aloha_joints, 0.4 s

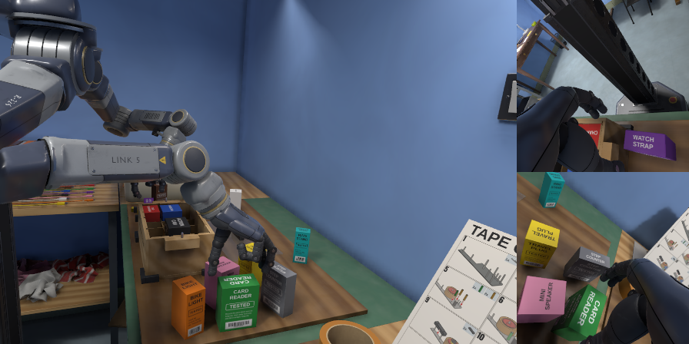R joints 103 62 -113 118 36 -53 34, 391 -332 136, 0 0 -100, 100 -7 0, 87, tips 15 -4 125, 24 97 126, 6 97 126, -10 40 66, -21 39 59. L joints 60 58 -98 108 94 -98 -97, 270 159 151, 0 0 -100, 86 51 0, 70, tips 15 -4 124, 24 -89 126, 7 -89 125, -10 -40 66, -21 -39 59. Torso joints 670. Base. Camera 172 -905 462, 38 90 -22, 92 -38 8
[1.052, 1.009, -1.712, 1.883, 1.633, -1.717, -1.688, 0.73, 0.015, -0.004, 0.124, 0.024, -0.089, 0.126, 0.007, -0.089, 0.125, -0.010, -0.040, 0.066, -0.021, -0.039, 0.059, 1.790, 1.086, -1.964, 2.055, 0.621, -0.920, 0.587, 0.90, 0.015, -0.004, 0.125, 0.024, 0.097, 0.126, 0.006, 0.097, 0.126, -0.010, 0.040, 0.066, -0.021, 0.039, 0.059, 0.670, 0.000, 0.000, 0.000]

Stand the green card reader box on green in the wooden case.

[0.906, 1.219, -1.838, 1.839, 1.721, -1.731, -2.056, 0.73, 0.016, -0.005, 0.124, 0.024, -0.089, 0.126, 0.007, -0.089, 0.125, -0.010, -0.040, 0.066, -0.021, -0.039, 0.060, 1.791, 1.086, -1.965, 2.056, 0.622, -0.919, 0.587, 0.90, 0.015, -0.004, 0.125, 0.024, 0.097, 0.126, 0.006, 0.097, 0.126, -0.010, 0.040, 0.065, -0.021, 0.039, 0.059, 0.670, 0.000, 0.000, 0.000]
